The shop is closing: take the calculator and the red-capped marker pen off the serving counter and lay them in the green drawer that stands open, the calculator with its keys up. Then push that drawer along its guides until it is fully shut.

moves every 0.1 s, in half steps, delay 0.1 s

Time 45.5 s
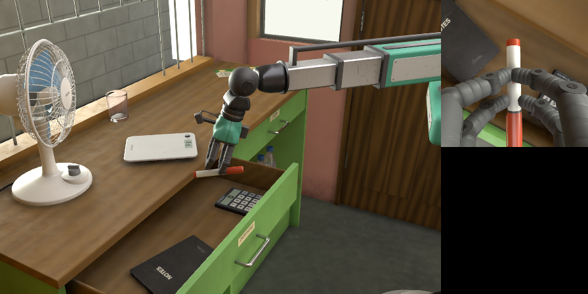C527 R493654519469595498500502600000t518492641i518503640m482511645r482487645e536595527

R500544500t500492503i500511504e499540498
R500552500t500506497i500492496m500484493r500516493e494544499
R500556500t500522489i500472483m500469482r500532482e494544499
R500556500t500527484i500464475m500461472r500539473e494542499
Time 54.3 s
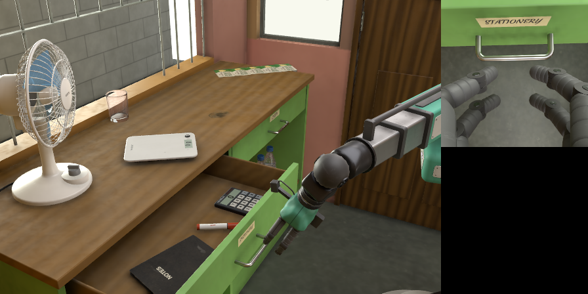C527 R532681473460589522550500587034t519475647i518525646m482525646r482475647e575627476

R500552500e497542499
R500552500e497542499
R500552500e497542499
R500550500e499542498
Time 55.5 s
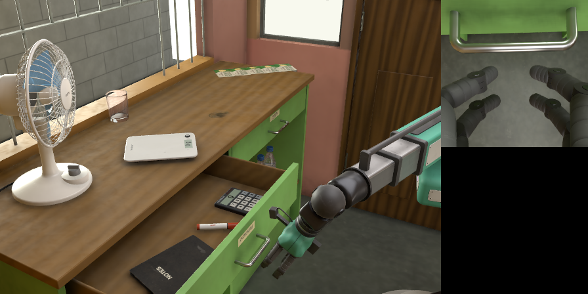C527 R530697474459588523550500587034t519475647i518525646m482525646r482475647e575643476

R461500521
R453500527
R440500536
R430498540
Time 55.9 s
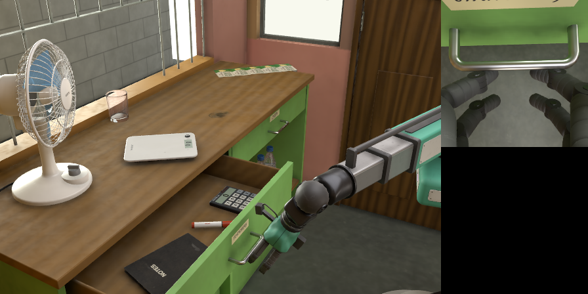C527 R521698479459588523550501586034t518475647i518525646m482525646r482475647e567643480

R424498545
R421500547
R419500545
R419498545i500501501
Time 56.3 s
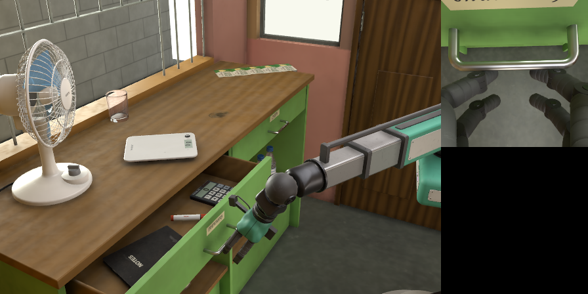C527 R505698489459588523550500586034t518475647i518525646m482525646r482475647e553643487

R421498547
R421500547
R422500546
R430498540
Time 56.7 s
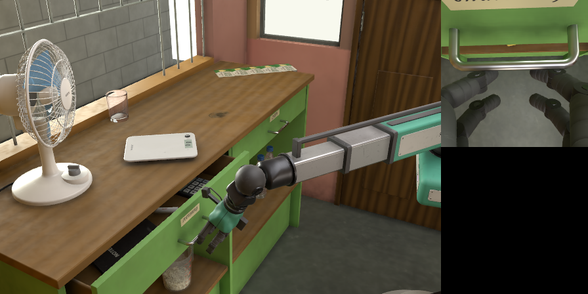C527 R486698500459588523550500586034t518475647i518525647m482525646r482475647e533643497

R440498533
R453500527t500499499
R464500522
R474498515
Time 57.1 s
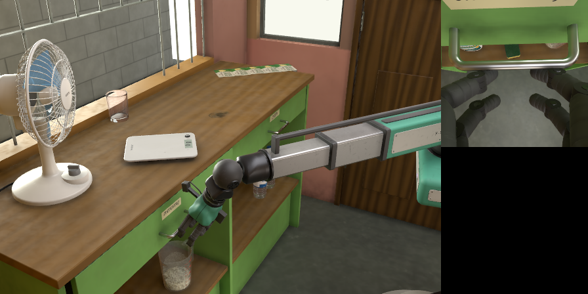C527 R476698506459588523550500586034t518475646i518525647m482525646r482475647e525643501

R479498512
R486500507i500498499m500499500r500502500
R490500507t500503500i500493498m500494499r500507499
Rt500507499i500488496m500489497r500512497
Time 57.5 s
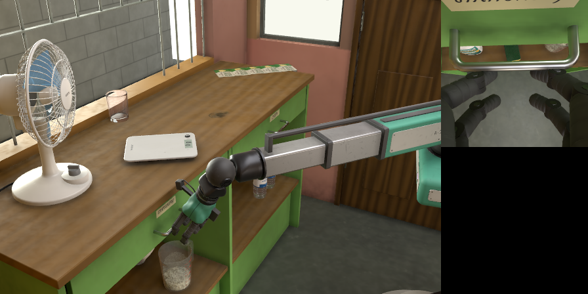C527 R473698508459588523550501586034t518475646i518524646m482524646r482477646e520643503

Rt500508498i500487496m500488496r500511496
R491498504i500490497m500493498r500506498
Rt501503500i500494499m500501501r500499501
R492498503t501501501i500496500m500505502r500495502
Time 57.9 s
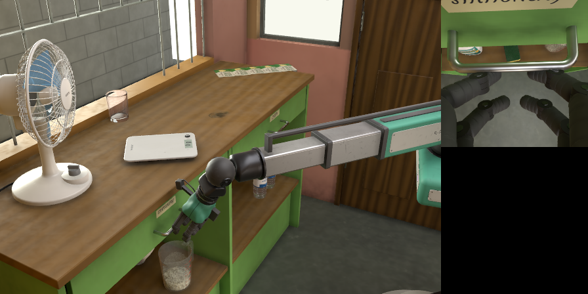C527 R473698508459588523551501586027t518479645i518522645m482514644r482486644e521643503

R501498497t501489504i500508503m500517505r500483505
R513498491t501466505i500531505m500539506r500460506
R530500480t500452501i500548500m500548502r500449501
R546500471t500461497i500542497m500542497r500458497
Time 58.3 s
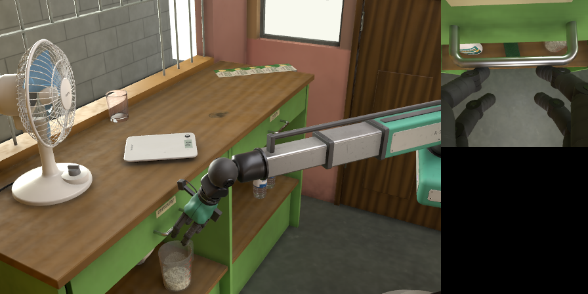C527 R475697506459588523550501586068t519456651i518540651m482541651r482459651e522643502

R556500469
R561500466t500492497m500511497
R557500466
R547500473t500499500
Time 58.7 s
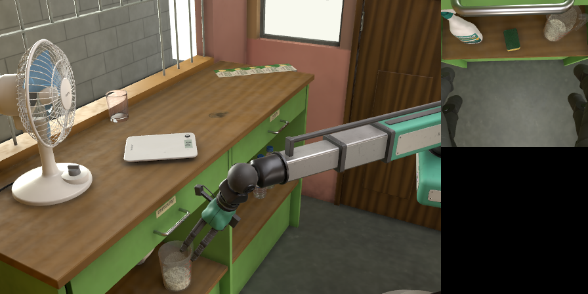C527 R487697499459588523550501587126t518426647i518573647m482573647r482427647e533643497

R535500481r500499500
R523500487
R510500493
hold
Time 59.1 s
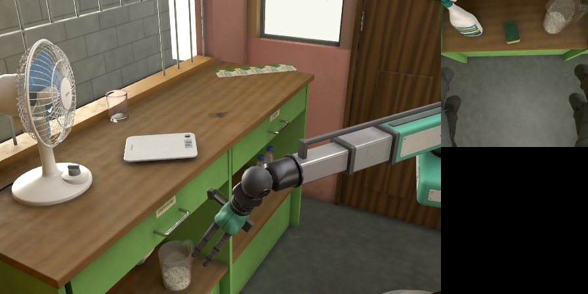C527 R494697495459588523550500587126t518426647i518573647m482573646r482426647e541643493

R500500500
hold
hold
hold
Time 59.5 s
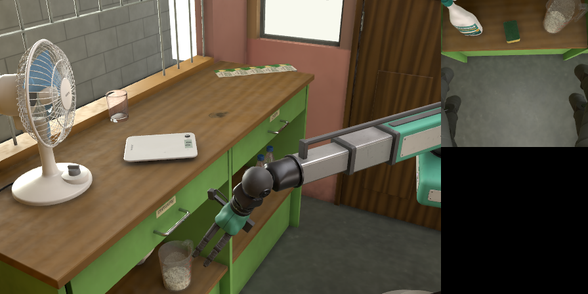C527 R494698495459588523550500587126t518426647i518573647m482573646r482426647e541643493

hold
hold
hold
hold
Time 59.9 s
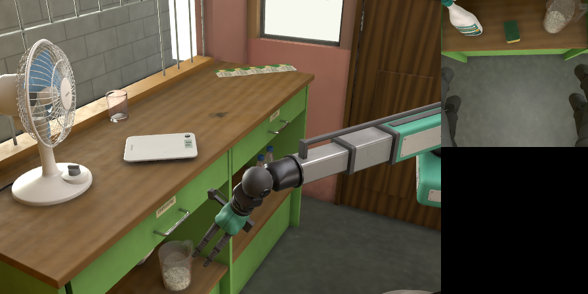C527 R494698495459588523550500587126t518426647i518573647m482573646r482426647e541643493

done
